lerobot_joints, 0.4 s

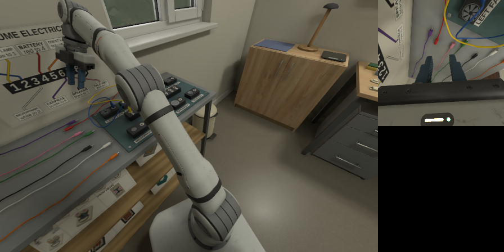R joints -19 40 39 28 101 62, 629 308 979, -15 43 -89, -63 -74 -25, 30. Torso joints 212. Base. Camera -3 116 1245, 63 -29 -71, -42 -91 0
{"j1.pos": -19.4, "j2.pos": 39.7, "j3.pos": 38.6, "j4.pos": 27.7, "j5.pos": 100.5, "j6.pos": 62.3, "grip.pos": 28, "t1.pos": 211.7, "forward.pos": 0.0, "left.pos": 0.0, "turn_left.pos": 0.0}

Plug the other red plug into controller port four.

{"j1.pos": -20.4, "j2.pos": 41.8, "j3.pos": 48.1, "j4.pos": 39.7, "j5.pos": 93.7, "j6.pos": 76.6, "grip.pos": 28, "t1.pos": 211.6, "forward.pos": 0.3, "left.pos": 0.0, "turn_left.pos": 0.0}
